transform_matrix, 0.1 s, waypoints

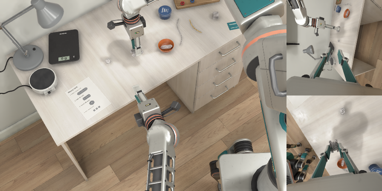R 561 -579 99, -2 7 -100, 36 -93 -7, 31. L 548 -271 242, 31 -85 -43, -15 40 -90, 30. Camera 469 386 1372, 5 -50 -87, -100 2 -6
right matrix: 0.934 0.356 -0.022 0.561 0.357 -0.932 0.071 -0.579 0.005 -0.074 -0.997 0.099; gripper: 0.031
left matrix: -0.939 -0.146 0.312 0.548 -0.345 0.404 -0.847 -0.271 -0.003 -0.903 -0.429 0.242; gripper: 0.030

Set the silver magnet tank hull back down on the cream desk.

right matrix: 0.880 0.476 -0.012 0.559 0.476 -0.879 0.038 -0.587 0.007 -0.039 -0.999 0.087; gripper: 0.000
left matrix: -0.939 -0.145 0.311 0.547 -0.343 0.405 -0.848 -0.272 -0.003 -0.903 -0.430 0.242
